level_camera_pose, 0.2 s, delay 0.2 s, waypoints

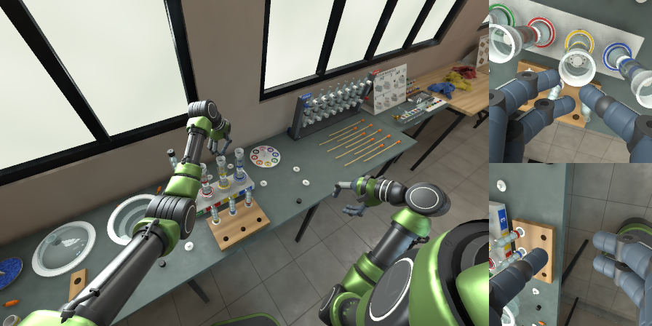R 330 591 362, -24 93 26, 62 36 -70, 39, tips 0 -29 146, 12 28 147, -12 27 147. L -105 604 616, -9 100 -1, 74 7 66, 9, tips 0 16 145, 12 -17 147, -12 -2 144. Base. Camera 1691, 0 74 67, 100 0 0
R582648340476593526562536430039t500500500i500500500m500500500 L474651404491600499574507566009t500500500i500500500m500500500 B500500500

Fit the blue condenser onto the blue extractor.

R552654351474596507585526454039 L457641383502600501572498569009t500500499
